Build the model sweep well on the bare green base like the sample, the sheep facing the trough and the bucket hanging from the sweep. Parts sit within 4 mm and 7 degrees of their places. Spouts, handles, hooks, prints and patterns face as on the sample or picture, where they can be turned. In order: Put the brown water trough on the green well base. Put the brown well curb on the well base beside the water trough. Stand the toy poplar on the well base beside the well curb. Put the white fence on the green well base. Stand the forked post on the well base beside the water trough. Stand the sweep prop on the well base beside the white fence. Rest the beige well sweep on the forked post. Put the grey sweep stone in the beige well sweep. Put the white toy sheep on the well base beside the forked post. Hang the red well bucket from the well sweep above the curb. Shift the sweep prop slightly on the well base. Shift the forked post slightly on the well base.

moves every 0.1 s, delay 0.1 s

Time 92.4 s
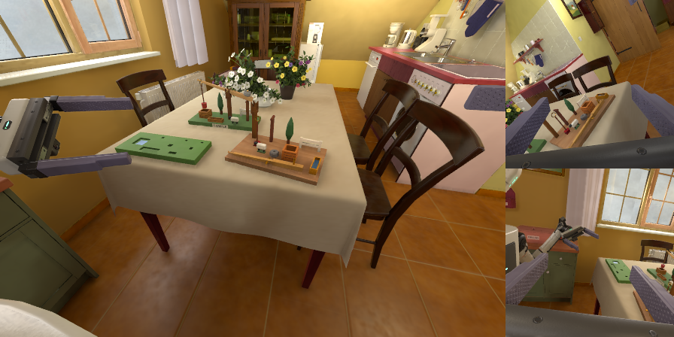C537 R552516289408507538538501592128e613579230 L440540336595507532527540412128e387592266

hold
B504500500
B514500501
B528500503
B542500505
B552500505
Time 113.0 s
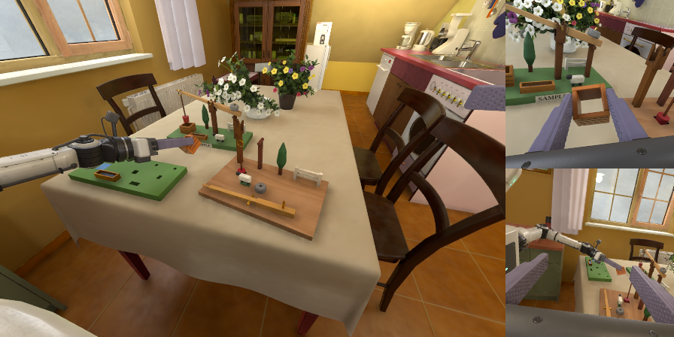C537 R553516289408507538538501592128e613579230 L441580398566528570575470441051e372544282

L453491521491497509500
L451491516491497510500
L449494510491496511500
L447497505491496511500
L446501498492495510500
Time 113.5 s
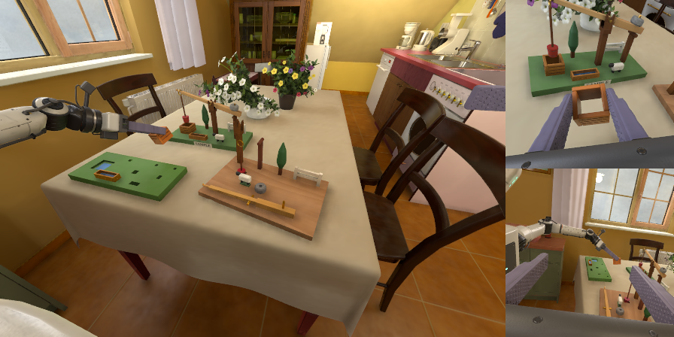C537 R552516289408507538538501592128e613579230 L414576406555551566583475450051e374536287

L447504491493494510500
L448507484494493509500
L451509480495493509500
L453512478496493509500
L454514477496493508500e496532487
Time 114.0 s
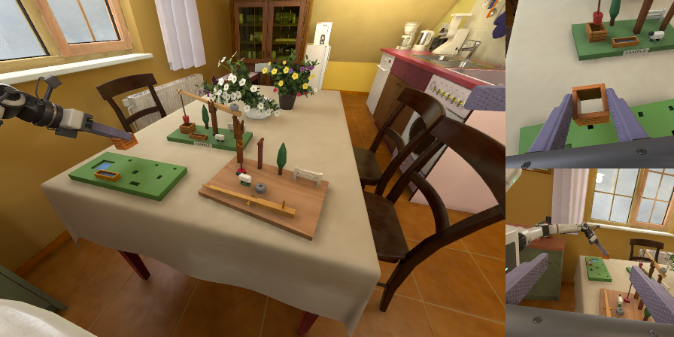C537 R553516289408507538538501592128e613579230 L385579399537567564592485463051e372542283

L460516480496494507500e498521489
L468517484497495506500e498514491
L479516490498497504500e500513493
L490516494499498503500e499509496
L497509499e499503498
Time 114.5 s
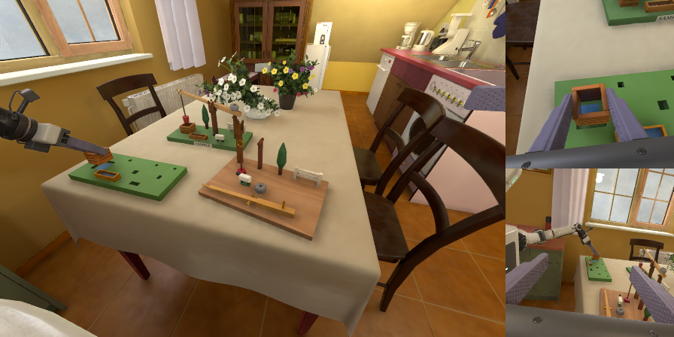C537 R552516289408507538538501592128e613579230 L367587390524574563596493472051e371554277

L499503500e500502500
hold
L501500500
hold
hold
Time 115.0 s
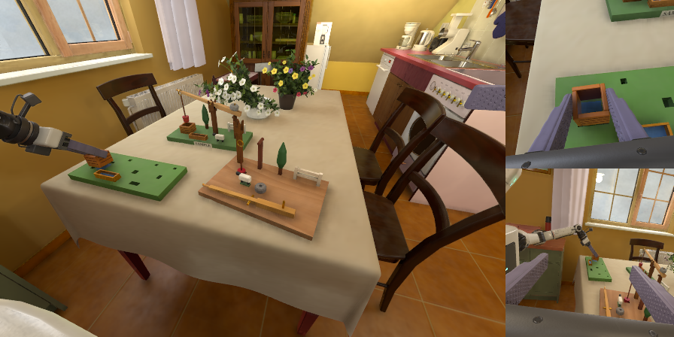C537 R552516289408507538538501592128e613579230 L367589390523574563596494473051e371556277

L500501500500501499500
L501503499
L501504500
L500503500
L499502501
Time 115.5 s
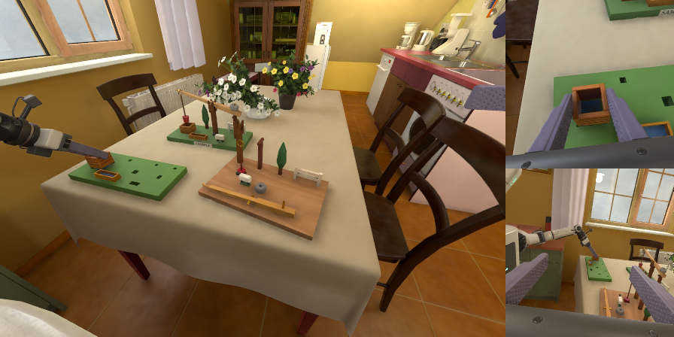C537 R552516289408507538538501592128e613579230 L367590390524574563596493472051e371556277

L499501502
L500501502501500501500
L500502500503500502500
L501504499505500502500
L501506498505500502500
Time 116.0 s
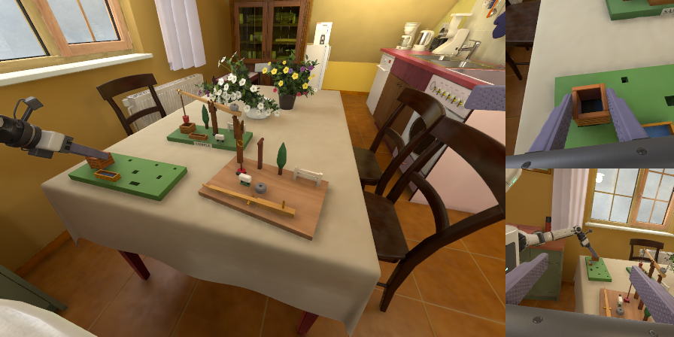C537 R552516289408507538538501592128e613579230 L367591390522573565596495472051e371557276

L501504498505500502500
L501502499503501501500
hold
hold
L500501500500500500517
hold
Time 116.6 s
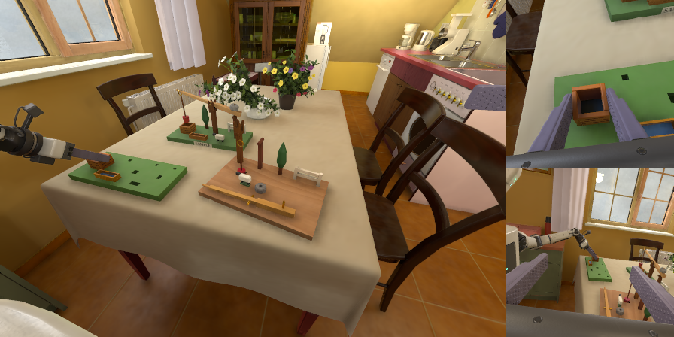C537 R552516289408507538538501592128e613579230 L367593390521569569596500472051e372563272

hold
hold
hold
hold
hold
hold
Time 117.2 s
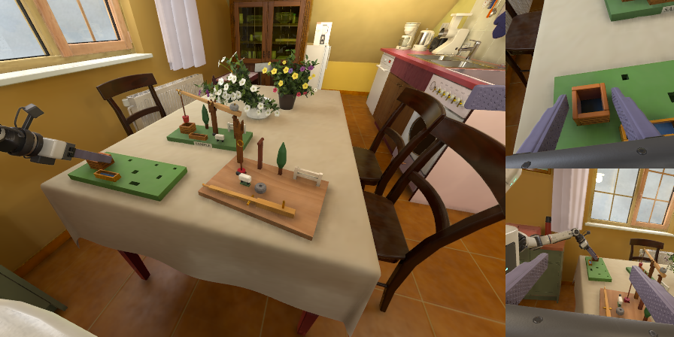C537 R552516289408507538538501592128e613579230 L367593390521569569596500472068e372563272

L499492496
L500483493
L507476489
L516472487
L530476487501501500500
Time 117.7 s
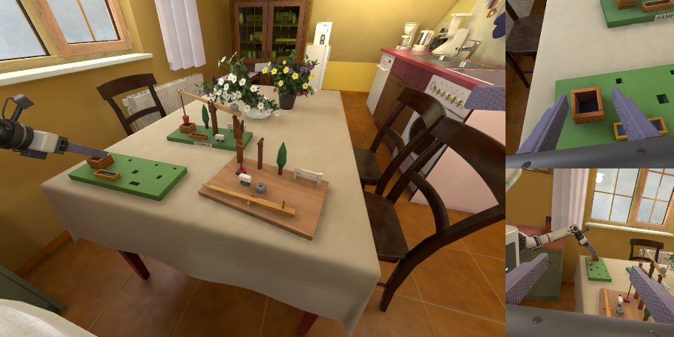C537 R552516289408507538538501592128e613579230 L369585386521569569596500472068e371564271

L544483489502502499477
L551490491503502499500
L553496492504503498500
L554500493505504498500
L554502494506505497500
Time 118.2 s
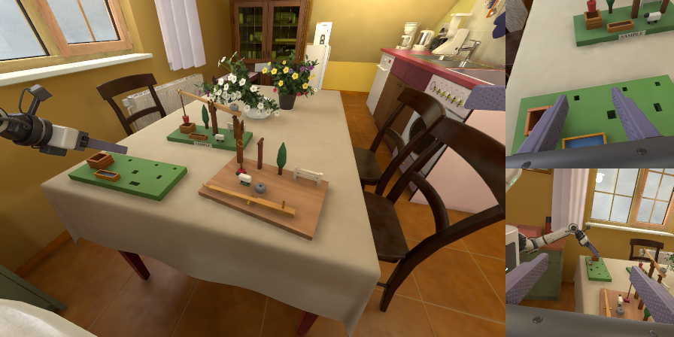C537 R552516289408507538538501592128e613579230 L394578381524565573595500469060e372569266

L554505494506506497500
L554506494507507497500e503510492
L554505493506506497500
L553505492505505497500
L553503491505505497500
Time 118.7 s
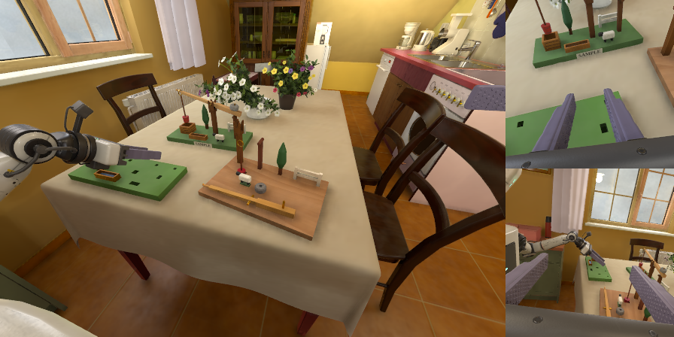C537 R552516289408507538538501592128e613579230 L424581377534555577591500460045e374575263

L553503490504505498500
L553502489503505498500
L553502488502504498500
L553500489501504498500e502491523
L552499490501503499500
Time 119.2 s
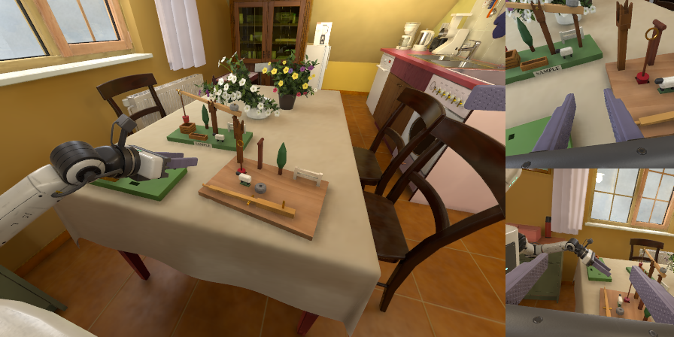C537 R552516289408507538538501592128e613579230 L453582371542549577588499453045e376576268

L549499492500502500500
L545498495e520505536
L543497497499501500500e534522535
L546496498498501500500
L549495499497501501500
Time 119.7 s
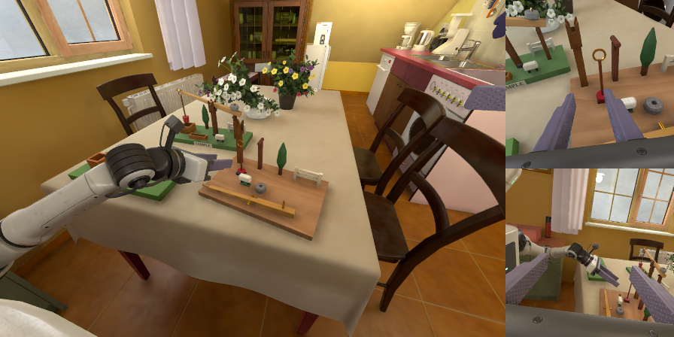C537 R552516289408507538538501592128e613579230 L479581368544549576587499451045e385577287

L551494501497500502500
L552493503497499502500
L552493504497498502500
L548495505497499502500
L541498506497499502500
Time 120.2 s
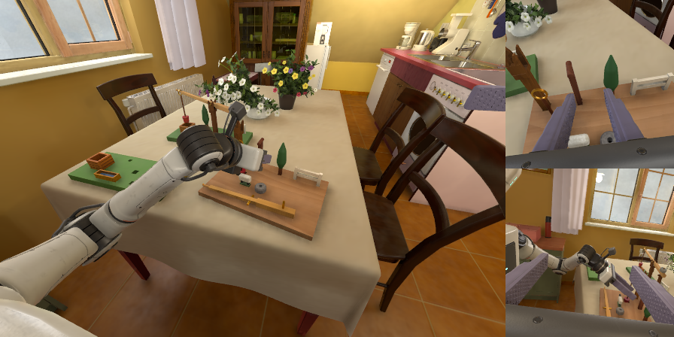C537 R552516289408507538538501592128e613579230 L507577370540555573588500452045e418585307

L530502507e529492512
L519506507499500500500e513495506
L509506506
L504503503
hold
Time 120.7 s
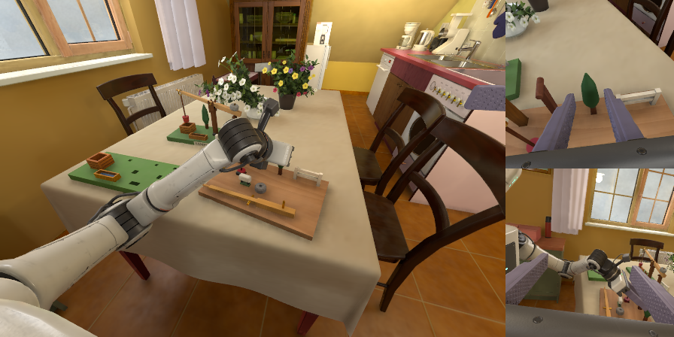C537 R552516289408507538538501592128e613579230 L520579373538558572588500453045e432582313

hold
hold
hold
L502506505
L505512510
L507518513
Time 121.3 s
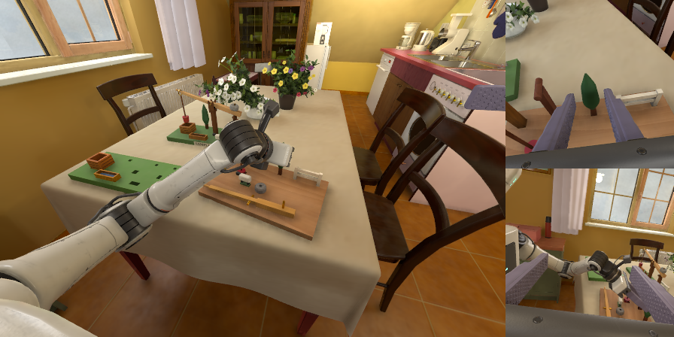C537 R552516289408507538538501592128e613579230 L520581375539557572588500453045e432583313

L508519514
L506516513
L505511509500500500460
L503506504500500500460
L501502502500500500460
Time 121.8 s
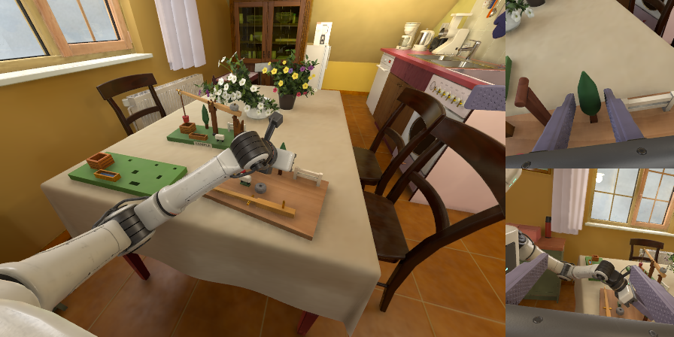C537 R552516289408507538538501592128e613579230 L524589381538558572588500453045e434585312

L500501501500500500460
L500500500500500500490
L500500500500500500490
L500500500500500500490
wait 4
L500492500
L499481500
L492470496
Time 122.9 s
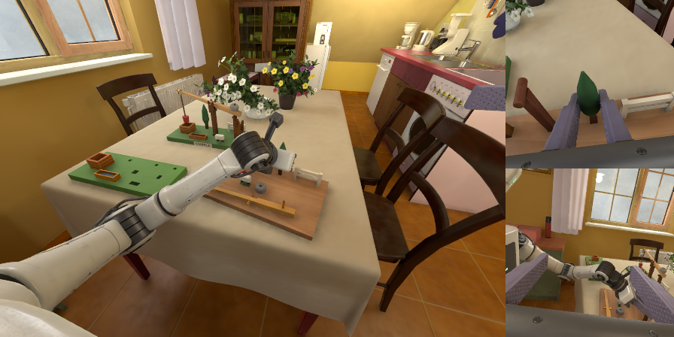C537 R552516289408507538538501592128e613579230 L524588381538558572588500453029e435584312

L483464492499500500500
L472465487498500500500
L463470483497500501500
L456476484497500501500
L451481489497500500500
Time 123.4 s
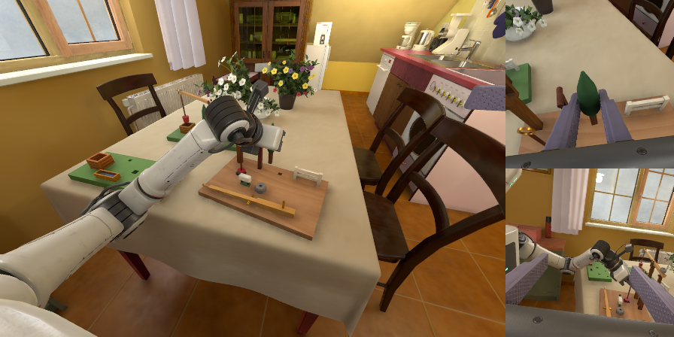C537 R553516289408507538538501592128e613579230 L512571376538559571588499453029e429577315

L448487495
L447492501498500501500
L447496507
L446498511e459495478
L447500513500501500500e461497474
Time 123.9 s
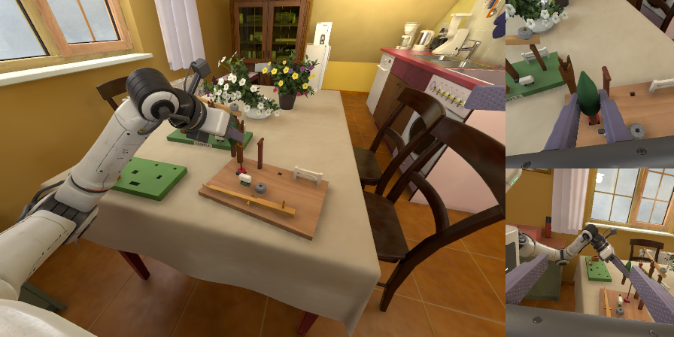C537 R553516289408507538538501592128e613579230 L484564374538562568588498453029e406573309

L448502515
L448503516
L448503516500500501500
L448503516501500502500e481499479
L448503517e488504483
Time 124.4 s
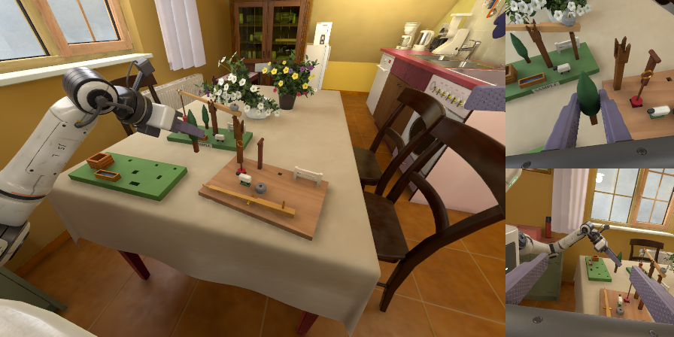C537 R553516289408507538538501592128e613579230 L455565382540562568587498451029e387570295

L448506517501499501500e492506485
L448508515502499501500e495508486
L448510514502498500500
L448511513
L449512512501498500500
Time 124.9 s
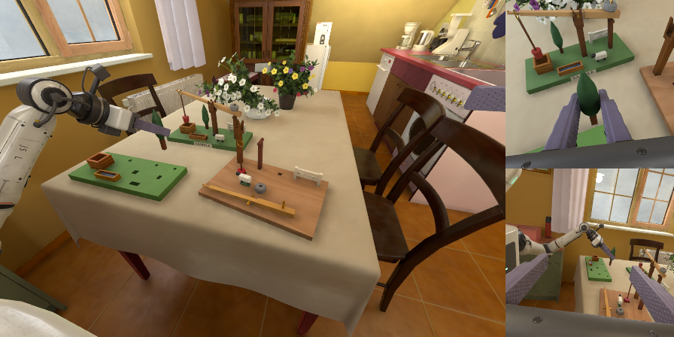C537 R553516289408507538538501592128e613579230 L426568390539560570587500451029e383574286

L449513512501498500500
L449515512501498500500
L451515512501498500500
L459517510501498500500
L468519507501498500500e503504501
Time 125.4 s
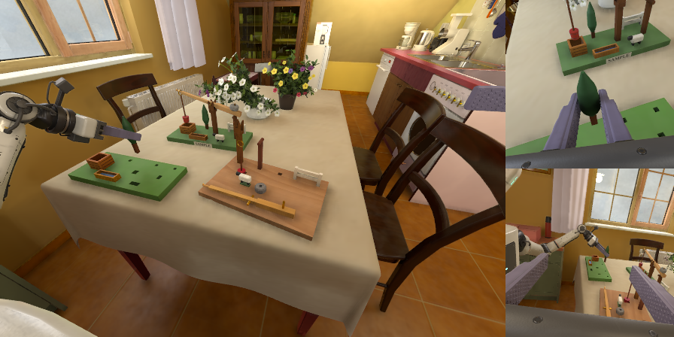C537 R553516289408507538538501592128e613579230 L401575396538559571588499453029e382574284

L481518504
L491514503
L497508501
hold
hold
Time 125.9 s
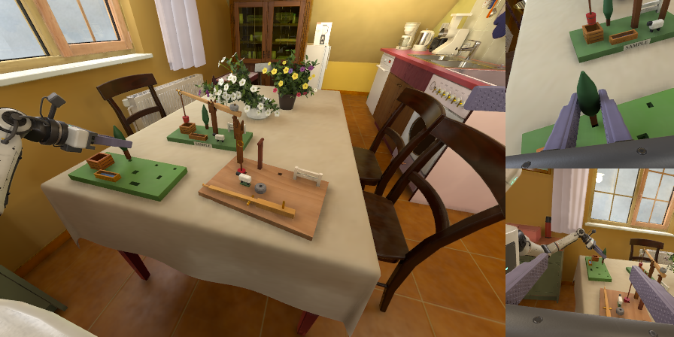C537 R552516289408507538538501592128e613579230 L388584399537558573589500455029e383576284

hold
L500501500
L500502500501499500500
L500504500
L500505500
L500505500
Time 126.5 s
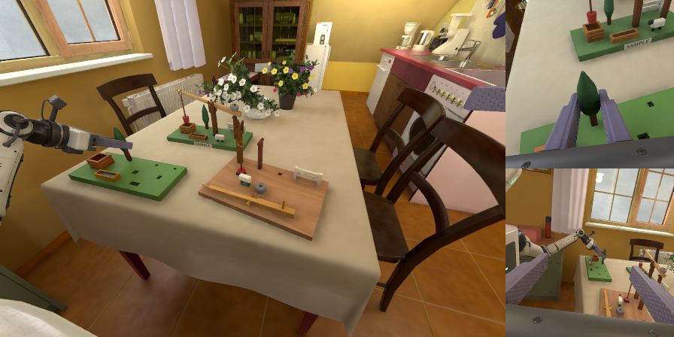C537 R552516289408507538538501592128e613579230 L388585399536557574590500456029e383577283

L500505500
L500506500
L500508500
L500509500
L500509500
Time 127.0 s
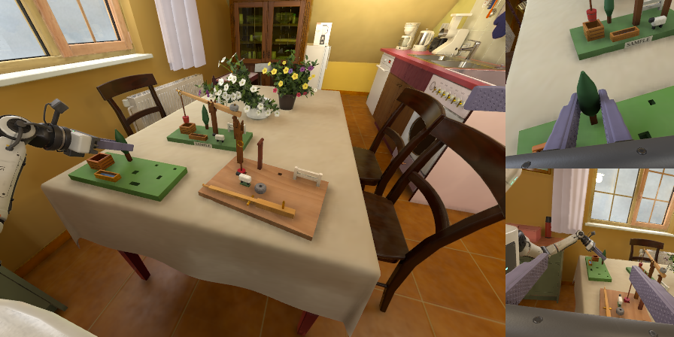C537 R552516289408507538538501592128e613579230 L388587399536557574590500456029e384579283

L500510500
L500510500
L500509500
hold
hold
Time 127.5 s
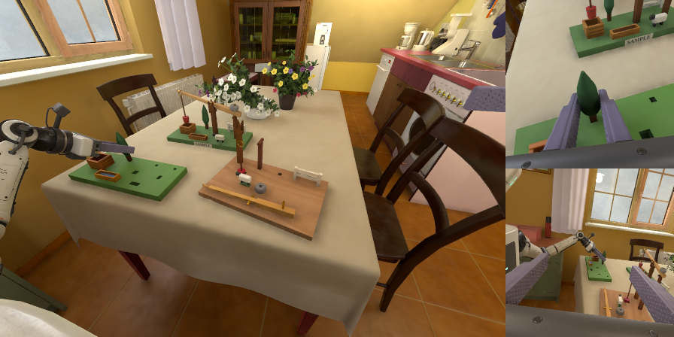C537 R552516289408507538538501592128e613579231 L388589399536556574590500456029e384580283

L500504500
L500502500498500500518
L500501500
hold
hold
hold
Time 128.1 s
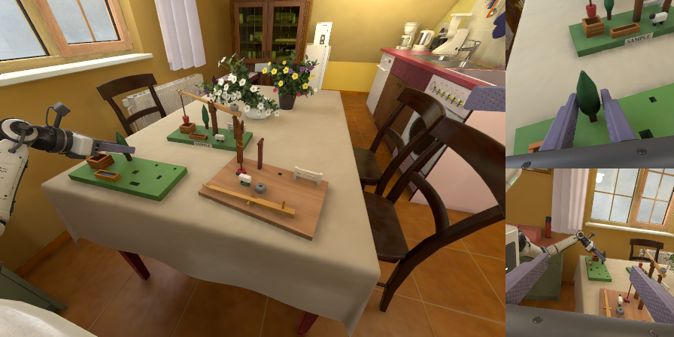C537 R552516289408507538538501592128e613579230 L388589399536557573590500456045e384579283

hold
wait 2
L497495494
L493489487
L491483478
L493479472
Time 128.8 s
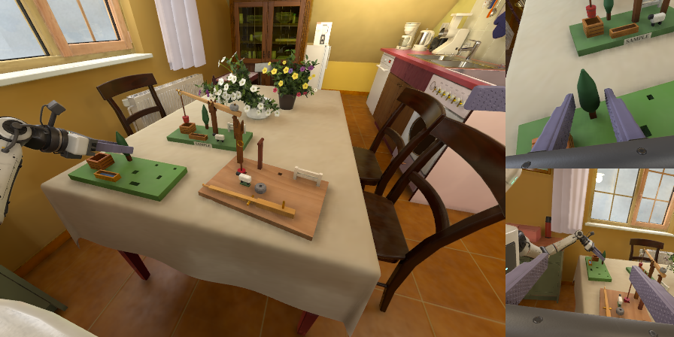C537 R552516289408507538538501592128e613579230 L387587396536558573590500456047e383579281

L508480471e500510487
L526483473500500500540
L540489478499500499540
L548493482499501499540
L551496486499501500540
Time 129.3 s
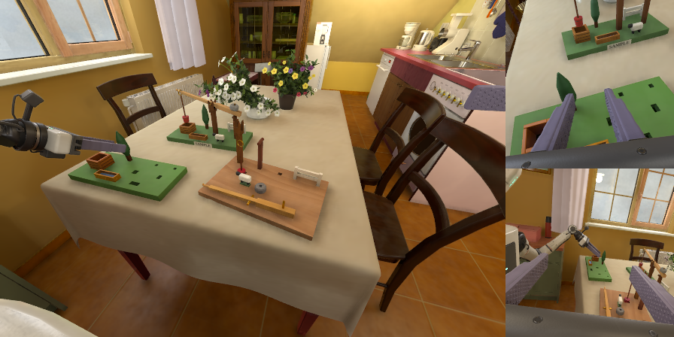C537 R552516289408507538538501592128e613579230 L395577382536558574590500457047e383584274

L552498489499501500540
L553500492499501499540
L553503494499501499500
L553504495498501500500e505500510
L553504496
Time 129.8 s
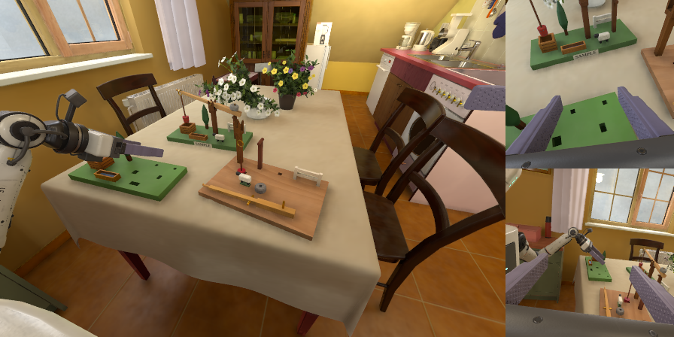C537 R552516289408507538538501592128e613579230 L424577376536559572590499456087e385587273

L553504495499502500500
L552504494
L552504493499501500500
L552504491
L551502491e519501526
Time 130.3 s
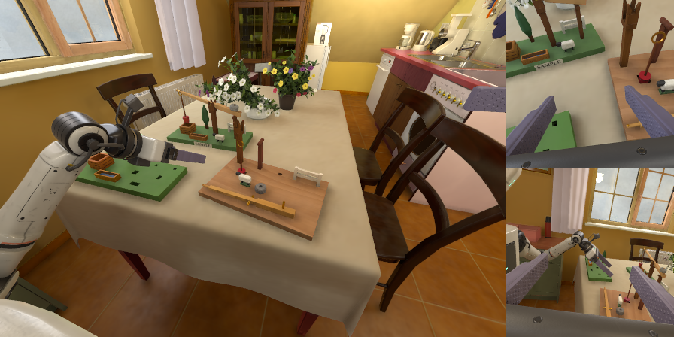C537 R552516289408507538538501592128e613579230 L453579373537561570589499455108e388585282

L552501491e528505529
L553501491499501500500e535506530
L553501492e540507529
L552501492e544507526
L552502492500500500500e546506522
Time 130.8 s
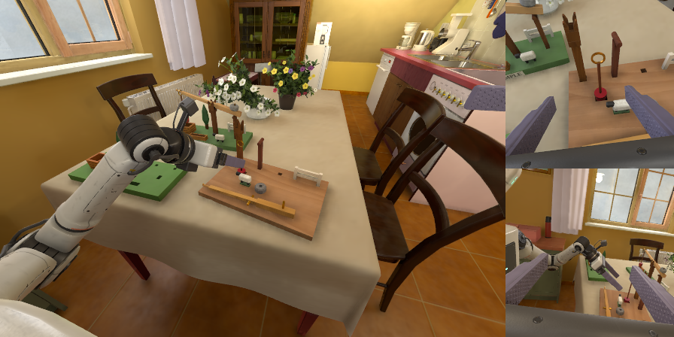C537 R552516289408507538538501592128e613579230 L482580368536562570589499455108e404586298

L553501492e543498522
L553500492500501501500e535486524
L552501493e530478525
L551502493499500500500e530475523
L551504493e532474521
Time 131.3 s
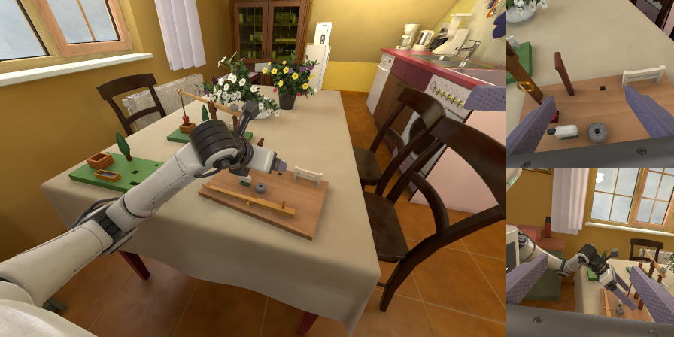C537 R552516289408507538538501592128e613579230 L511580364535562570589500455108e426582312

L550504495e532473518
L544506497e528475514
L536507499499501500500e523479509
L524509502e516489504
L514508503
